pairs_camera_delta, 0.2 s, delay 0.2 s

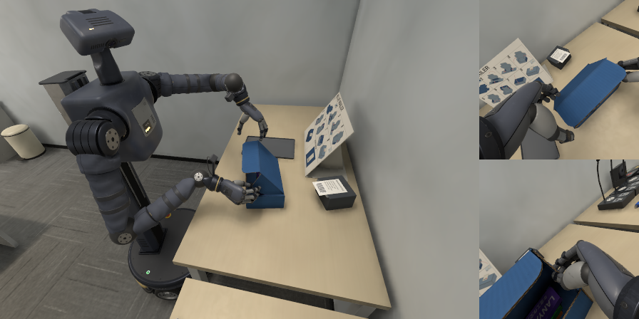R 65 111 830, 85 -1 53, 45 53 -72, 1, tips 15 38 124, 21 54 126, 4 53 125, -12 55 121, -27 50 109. L 46 -106 915, -13 82 55, -95 -26 16, 81, tips 15 1 125, 21 -95 126, 4 -94 126, -13 -95 121, -27 -96 107. Base. Camera 721, -6 -78 -62

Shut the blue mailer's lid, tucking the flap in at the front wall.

R: position x=+0 y=+2 z=+2 rotation rx=+0.0 ry=-0.6 rz=+0.3 grip=-1 thumb thumb_x=+2 thumb_y=+12 thumb_z=-5 index index_x=-1 index_y=-11 index_z=-4 middle middle_x=+0 middle_y=-3 middle_z=-1 ring ring_x=+0 ring_y=+0 ring_z=+0 little little_x=+0 little_y=+0 little_z=+0 | L: position x=+28 y=+61 z=-27 rotation rx=+9.3 ry=+5.1 rz=+9.9 grip=+1 thumb thumb_x=+0 thumb_y=+0 thumb_z=+0 index index_x=+0 index_y=+0 index_z=+0 middle middle_x=+0 middle_y=+0 middle_z=+0 ring ring_x=+0 ring_y=+0 ring_z=+0 little little_x=+0 little_y=+0 little_z=+0 | base forward=+0 left=+0 turn_left=+0.0
